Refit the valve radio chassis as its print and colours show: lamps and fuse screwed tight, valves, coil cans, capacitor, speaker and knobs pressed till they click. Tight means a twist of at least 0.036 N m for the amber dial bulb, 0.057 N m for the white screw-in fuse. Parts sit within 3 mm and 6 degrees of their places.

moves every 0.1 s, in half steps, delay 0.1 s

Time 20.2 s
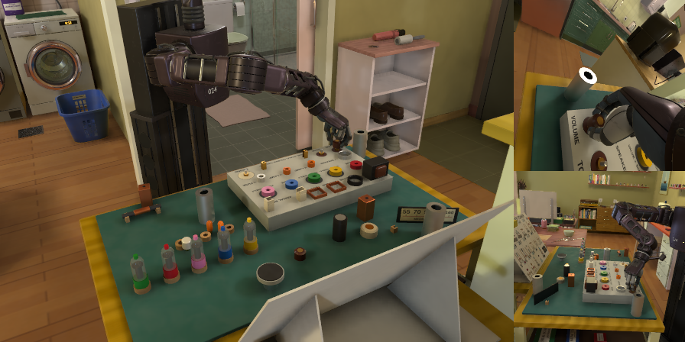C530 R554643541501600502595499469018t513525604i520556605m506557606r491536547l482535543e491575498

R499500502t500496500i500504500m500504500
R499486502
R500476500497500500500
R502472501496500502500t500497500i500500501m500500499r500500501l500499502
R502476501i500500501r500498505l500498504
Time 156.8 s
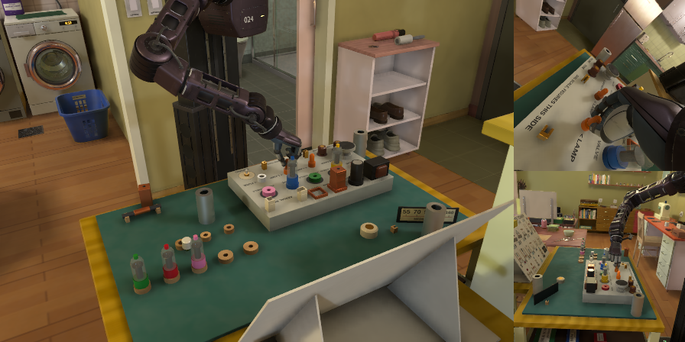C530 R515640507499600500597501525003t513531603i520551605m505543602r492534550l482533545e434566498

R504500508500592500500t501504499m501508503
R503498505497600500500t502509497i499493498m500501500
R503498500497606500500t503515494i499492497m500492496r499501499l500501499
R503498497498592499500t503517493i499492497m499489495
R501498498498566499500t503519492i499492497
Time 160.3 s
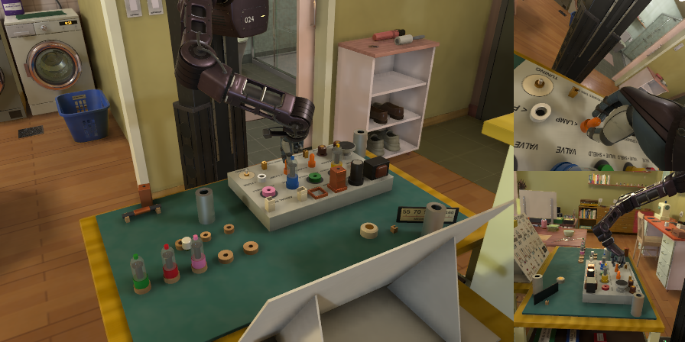C530 R516640507501600500487500599017t513524605i520554606m505555605r492534555l482533550e463568493

R497500503500500500500
hold
hold
hold
hold
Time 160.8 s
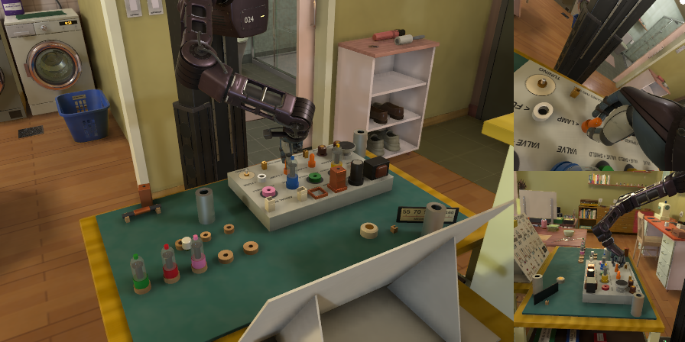C530 R515640507501600500487500599017t513524605i520554606m505555605r492534555l482533550e463568493

hold
R499500504
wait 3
R500498503499502502500t500501500i500499500m500499500
R502498504499504502500t501513496i499493498m500494498r500500499l500500499e504490495
R503498503500504500500t500505500i500495500m500495500r500500501l501500500e502486494
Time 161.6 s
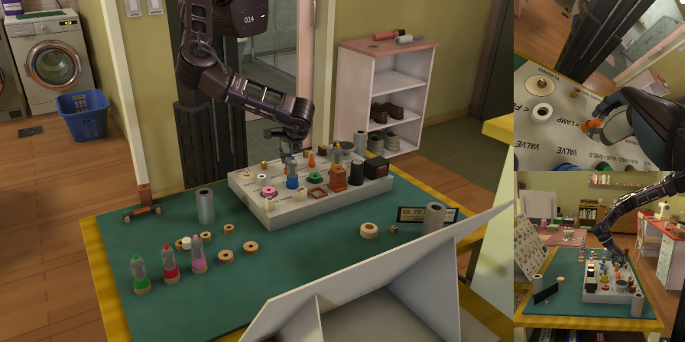C530 R515640507500600500488500599016t513525604i519554606m505554605r492534555l482533550e463567493

R502498501500510500500t501515495i499492497m500493497r500500499l500500499e497488495
R500500503500546500500t503528486i498487494m499488494r500500498l500501498e464492496
R499500502500586500500t504535479i497483491m499486491l500500498
R497498503500606500500t503530483i498485493m499489494r500500498l501500498
R499498504500608500500t503529484i499483493m499488494r500500498l501501498
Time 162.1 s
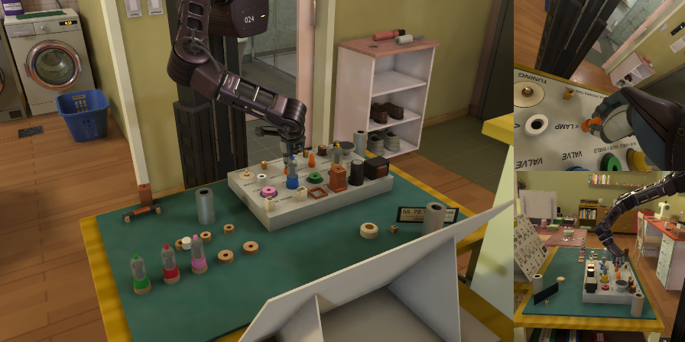C530 R515640507500600500530500595006t514531603i516550604m506548603r492534553l482533548e452565492

R499498504500602500500t502528485r500500498l501501498
R499500504500594500500t502525487i499485494m500490495r500500498l500500498
R501500506500588500500t501522490i500486495m501493497r500500498l500500498
R501500506500580500500t501520492i501488496m501494498r500500498e457504514
R501500508501576498500t500518493m500495498r500500498l500500498e451534532
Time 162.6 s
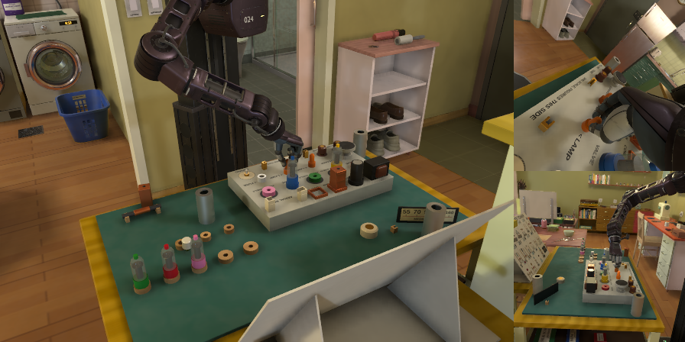C530 R515640507499600500592501540005t513530603i519550605m505548604r492534550l482534545e438562494

R501500508500580500500t501516494i499492497m500496498r500501498l500501499
R501500506500588500500t502513495i499495498m500497498l500501499
R502500504500592500500t504508497i499498499m500498499
R503500503498602499500t505507498r499501499l500501499
R502498501497600500500t506509497i499496499m500497499
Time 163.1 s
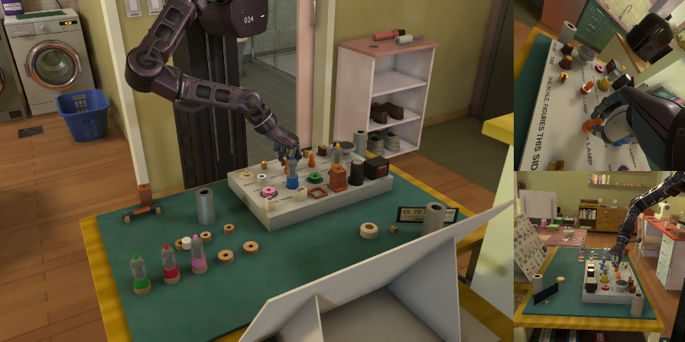C530 R515640508500600501594501467006t510530603i520549605m505550604r492535548l482535543e430577506

R502498501497572500500t506514495i498494498m500495498
R502498501497544500500t505517494i498491497m500493497r500501499
R503498500499530502500
R503500500499528502500t504517493i498490496m499492497
R502500501499528502500t504516494m499493498
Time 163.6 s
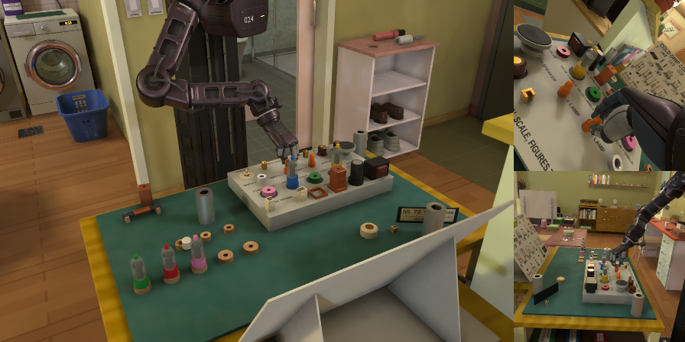C530 R515640508500600500566500425006t512530604i520549605m506549604r492536547l482535543e433588515

R502498501499528502500t504515494i499491497m499495498
R513496503498524499500t504513495i499492497m500496498e517548555
R509496502498524499500t503512496i499493498m500497499e516582622
R500498500500518500500t504512496i499496499m501498499e511568615
R497500500t505512496i499498499
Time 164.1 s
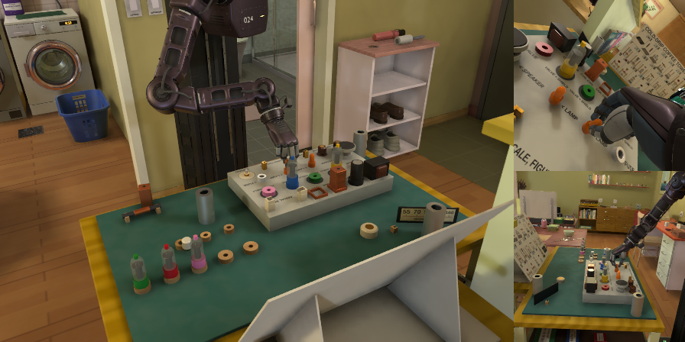C530 R515640508501600500548500412006t512529604i519547604m504549605r492536547l482535543e436601533

Rt504509497m501498499
Rt503507498m500498499
Rt502505498i500497499m500499499
R502500501499498502500t500502499i500499500m500499500
R502500501499490502500t499499500i500501500m500501500
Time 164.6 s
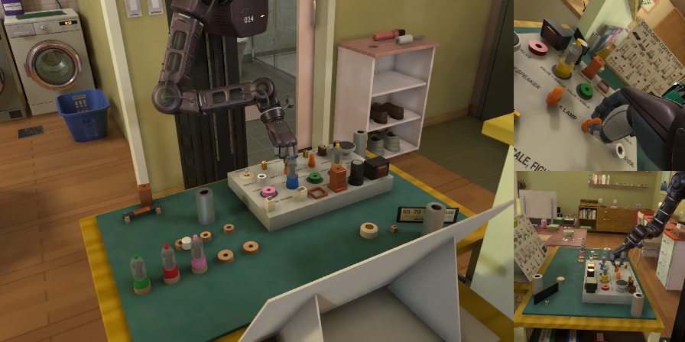C530 R515640508500600500546500411007t514529604i520549605m505549604r492536547l482535543e436601535

R502500501500454500500t499497500i500503500m500504500
R502502501500414500500i500503500m500504500
R500500500500394500500i500503500
R499500502502386501500t499499500i500502500r500500501l500500501
R500500503502388501500t499499500i500502500m500501500r500497503l501497503
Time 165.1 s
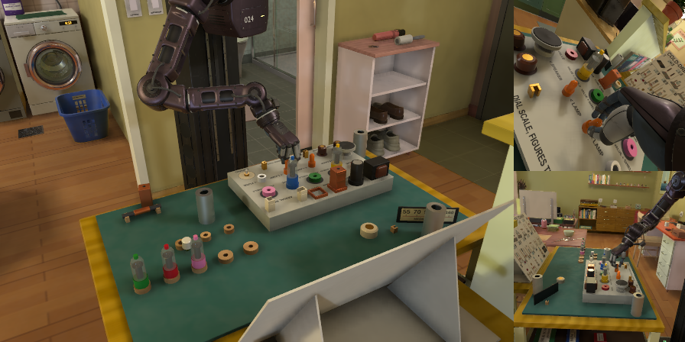C530 R515640508500600499588500453014t514526604i520552605m505553605r492536547l482535543e428586516

R500500500500392500500t499498500r500498505l500499504
R501498498501400498500r500499503l500498505
R498498496501404498500r500500502
R500498497500404500500r500501503l501499503
R503498500500396500500
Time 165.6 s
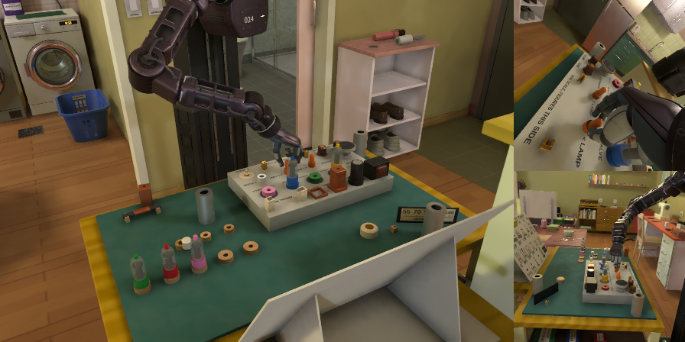C530 R515641507500600499591501541017t513524604i520554605m505554605r492534551l482533548e436570499

R503496503503390500500r500501503
R503496503503386500500r500500502l500500501e584512486
R503498503500386500500e596496481
R503500503500388500500e601476477
R502498501499410502500r500499501e585472482
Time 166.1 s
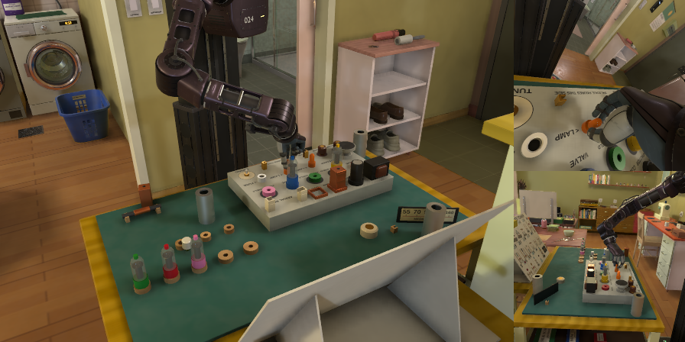C530 R515640507501600500517500599017t513524604i520554605m505554605r492534555l482532550e457571495

R500498500499454502500
hold
hold
hold
R500500503499502502500t500504501i500497501m500496501e501494496
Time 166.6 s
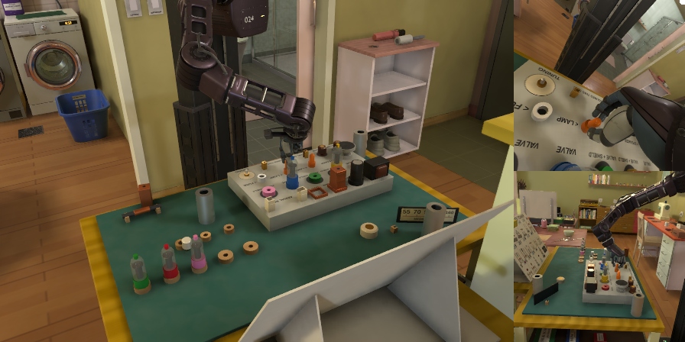C530 R515640507500600500487500599017t513524604i520554605m505554605r492534556l482533550e463569494

R502500504500504500500e499490494
R500498503500506500500i500496500m500496500
R500498503500512500500t500505499i500496499m500497499r500500499
R499500502500546500500t500503500i500498500m500499500
R499500502500584500500t500503499
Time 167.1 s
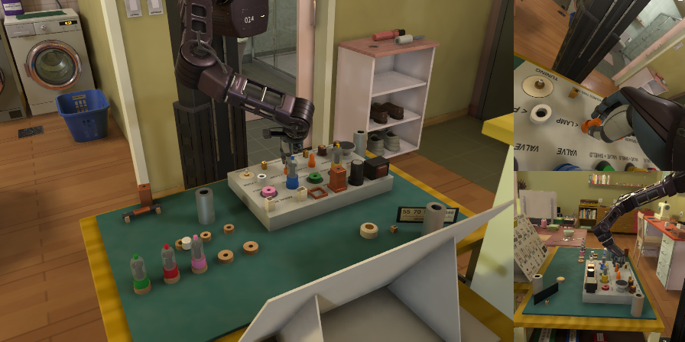C530 R515640507500600500495500600009t512527605i520550605m505549605r492534555l482533550e460567493

R499500502500606500500
R499500502500610500500e418480502
R500498503498604499500t501503499i500499499
R499500504498598499500r500500501
R499500504500592500500m500499499
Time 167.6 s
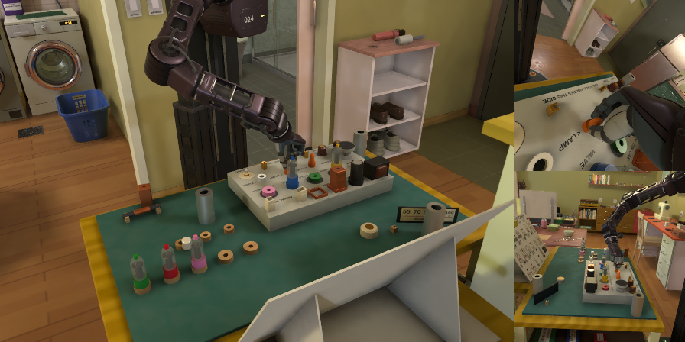C530 R515640507499600499575501566009t512528604i520550606m505550606r492534555l482533550e441563494

R501498506501582498500t502502500e455508517
R502498507501578498500t502502500e451536535
R502498504500584500500t502503500m500498499
R502500504498592499500
R502500501498600499500t501503499
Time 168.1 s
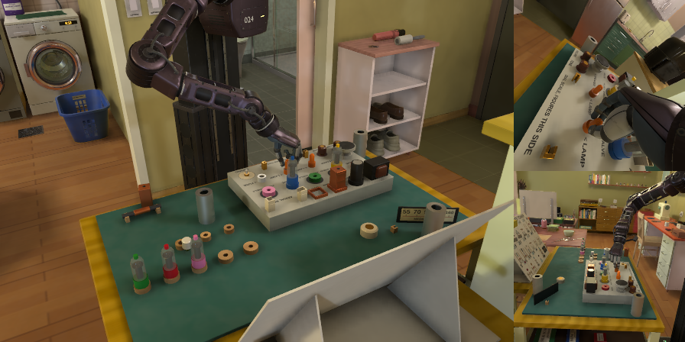C530 R515640508499600501600501497008t513529605i520549605m505551606r492534556l482533550e431571502

R501498498498608499500m500497499
R501498498497596500500
R501498498497570500500
R500500500499550502500t500503499m500496498
R500500500500540500500
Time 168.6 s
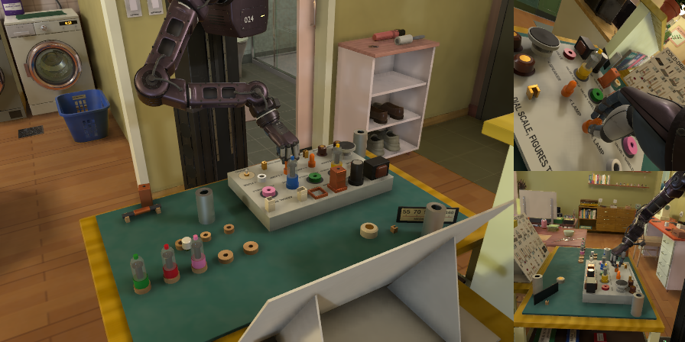C530 R515640508500600500570500428008t514528605i520549605m505550605r492534556l482533550e432588516

R502500501500538500500t499504499m500497499
R507498504500536500500e523570591
R502500501499526502500e517570605
hold
Rt500505499
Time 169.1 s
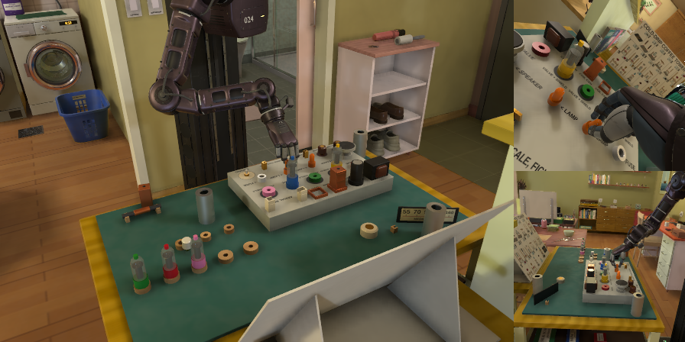C530 R515640508500600500546500411008t513528605i520549605m506550605r492534556l482533550e436600532

hold
R500500500500500500500
hold
Rt499499498i500506500m499503499
R502500501500498500500t499498498i499507500m499504499
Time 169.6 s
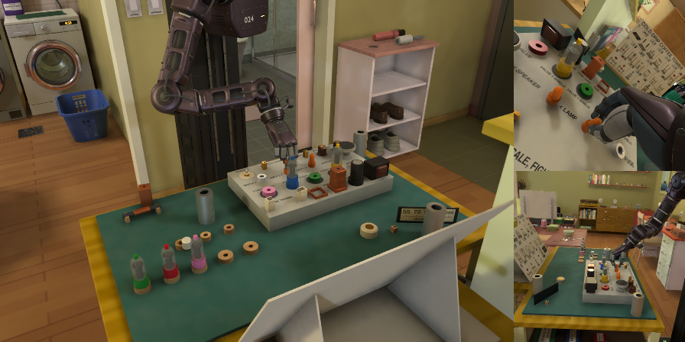C530 R515640508500600500546500411009t513528605i520550605m505550605r492534556l482533550e436600532

R502500501500480500500t498497498m499504499
R502500501499440502500t499497500i500502501m500503501
R502500501499406502500i500499500
R500500503500390500500t501498501
R500500503503388500500t501499501
